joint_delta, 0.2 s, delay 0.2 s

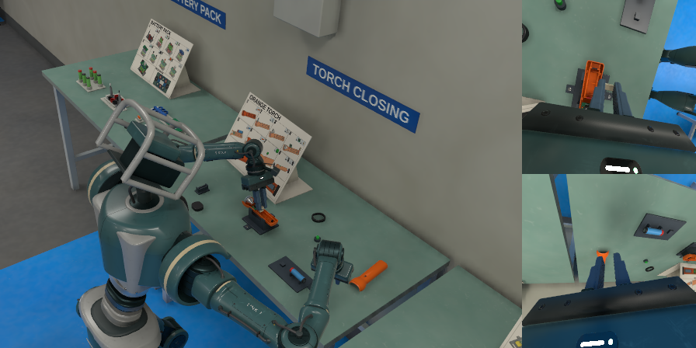R joints 75 82 -71 119 -95 67 12, 451 -332 159, 42 20 -88, -42 91 0, 18. L joints 74 31 -67 81 -89 88 -42, 524 99 117, -6 -37 -93, -100 -1 7, 15. Torso joints 352. Base. Camera -487 -1066 1339, 53 62 -58, 78 -62 5

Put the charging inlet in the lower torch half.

L521406484358496510460485 B500500500
